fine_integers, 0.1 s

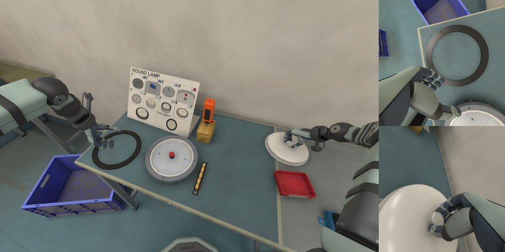R 514 -510 894, 0 1 -100, 93 36 0, 24, tips 13 21 104, 17 58 105, 3 58 106, -10 52 102. L 519 268 1002, 23 -70 -67, 20 -64 74, 56, tips 13 -5 104, 17 -74 105, 3 -73 105, -10 -74 102. Base. Camera 135 -6 1455, 68 -4 -73, -7 -100 0
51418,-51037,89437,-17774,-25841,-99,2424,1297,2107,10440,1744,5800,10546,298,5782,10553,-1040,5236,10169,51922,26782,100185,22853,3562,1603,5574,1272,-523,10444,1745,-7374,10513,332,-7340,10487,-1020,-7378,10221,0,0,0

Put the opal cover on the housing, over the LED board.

51439,-51101,89829,-17775,-25834,-92,917,1310,2758,10336,1762,5232,10427,327,5500,10431,-1042,5220,10171,51917,26775,100187,22841,3561,1602,5599,1282,-510,10442,1826,-7434,10508,324,-7297,10490,-1019,-7363,10222,5,-6,2
